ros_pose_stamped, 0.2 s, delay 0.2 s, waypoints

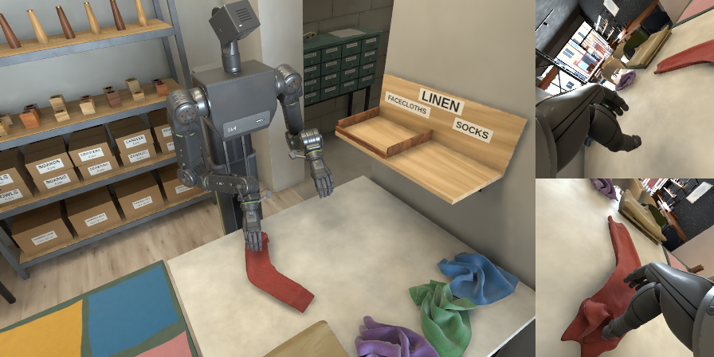R 369 -119 45, 0 0 -100, 93 -37 0, 76, tips 12 -5 105, 18 84 105, 3 83 105, -11 84 102, -23 83 88. L 402 135 171, 25 0 -97, -91 34 -24, 44, tips 12 -11 104, 18 -67 105, 4 -68 105, -11 -68 102, -23 -70 91. Base. Camera 1139 -428 907, -73 35 -58, 48 87 -8
right_pose: {position: {x: 0.3691, y: -0.1193, z: 0.0449}, orientation: {x: 0.827, y: 0.562, z: -0.001, w: 0.002}}
right_gripper: {position: 0.0758}
right_thumb: {thumb_x: 0.0124, thumb_y: -0.0048, thumb_z: 0.1046}
right_index: {index_x: 0.0180, index_y: 0.0838, index_z: 0.1054}
right_middle: {middle_x: 0.0033, middle_y: 0.0834, middle_z: 0.1054}
right_ring: {ring_x: -0.0106, ring_y: 0.0843, ring_z: 0.1019}
right_little: {little_x: -0.0229, little_y: 0.0830, little_z: 0.0884}
left_pose: {position: {x: 0.4020, y: 0.1354, z: 0.1714}, orientation: {x: -0.571, y: 0.811, z: -0.073, w: 0.105}}
left_gripper: {position: 0.0436}
left_thumb: {thumb_x: 0.0123, thumb_y: -0.0113, thumb_z: 0.1043}
left_index: {index_x: 0.0178, index_y: -0.0674, index_z: 0.1050}
left_middle: {middle_x: 0.0036, middle_y: -0.0676, middle_z: 0.1049}
left_ring: {ring_x: -0.0106, ring_y: -0.0680, ring_z: 0.1023}
left_little: {little_x: -0.0232, little_y: -0.0695, little_z: 0.0913}
base: {forward: 0.0000, left: 0.0000, turn_left: 0.000}

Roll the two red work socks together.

right_pose: {position: {x: 0.3684, y: -0.1190, z: 0.0281}, orientation: {x: 0.829, y: 0.559, z: 0.000, w: 0.000}}
right_gripper: {position: 0.0747}
right_thumb: {thumb_x: 0.0121, thumb_y: -0.0035, thumb_z: 0.1047}
right_index: {index_x: 0.0179, index_y: 0.0834, index_z: 0.1054}
right_middle: {middle_x: 0.0033, middle_y: 0.0832, middle_z: 0.1054}
right_ring: {ring_x: -0.0105, ring_y: 0.0831, ring_z: 0.1021}
right_little: {little_x: -0.0230, little_y: 0.0840, little_z: 0.0879}
left_pose: {position: {x: 0.4024, y: 0.1341, z: 0.1713}, orientation: {x: -0.573, y: 0.810, z: -0.077, w: 0.102}}
left_gripper: {position: 0.0439}
left_thumb: {thumb_x: 0.0124, thumb_y: -0.0111, thumb_z: 0.1043}
left_index: {index_x: 0.0178, index_y: -0.0676, index_z: 0.1050}
left_middle: {middle_x: 0.0037, middle_y: -0.0677, middle_z: 0.1050}
left_ring: {ring_x: -0.0106, ring_y: -0.0682, ring_z: 0.1023}
left_little: {little_x: -0.0232, little_y: -0.0697, little_z: 0.0913}
base: {forward: -0.0005, left: 0.0001, turn_left: 0.000}
